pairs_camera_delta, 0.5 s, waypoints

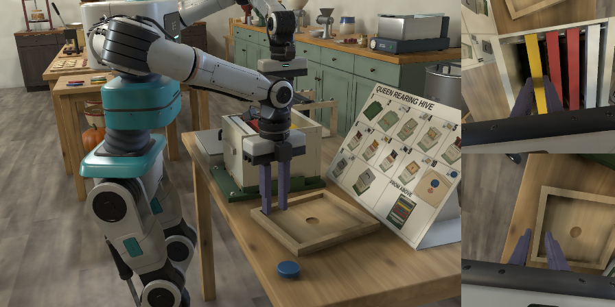R 98 117 971, 4 94 35, 90 -19 40, 30. L 146 -102 1237, 4 93 36, -96 13 -24, 22. Base. Camera 529, -4 -94 -35

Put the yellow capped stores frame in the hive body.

R: position x=+0 y=+0 z=+0 | L: position x=+0 y=+4 z=+1 rotation rx=-0.2 ry=+0.0 rz=-0.1 grip=+15 | base forward=+0 left=+0 turn_left=+0.0
